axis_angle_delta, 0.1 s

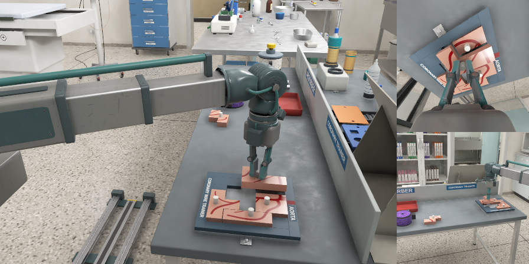R 703 306 74, 0 0 -100, 90 -44 0, 12. Base. Camera 666 -429 537, -13 89 -44, 99 15 -1

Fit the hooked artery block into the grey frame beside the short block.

position: 0.0 0.0 -0.3; rotation: 0.35 -0.60 -0.72 0.1; gripper: 0.0
base: 0.0 0.0 0.0
